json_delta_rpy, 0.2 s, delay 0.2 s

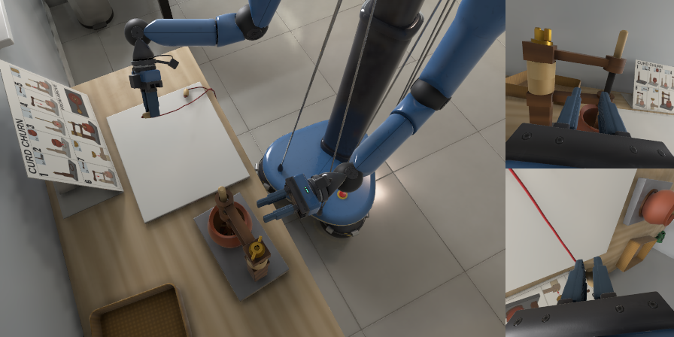R 514 -414 152, 51 47 -72, 1 83 56, 16. L 581 52 225, 86 -50 0, -50 -86 0, 30. Base. Camera 822 215 1054, -34 -28 -90, -61 80 -2

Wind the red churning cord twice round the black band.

{"right": {"position": {"x": 19.5, "y": 26.3, "z": 14.0}, "rotation": {"roll": 10.0, "pitch": 4.9, "yaw": -3.3}, "grip": 0.00}}
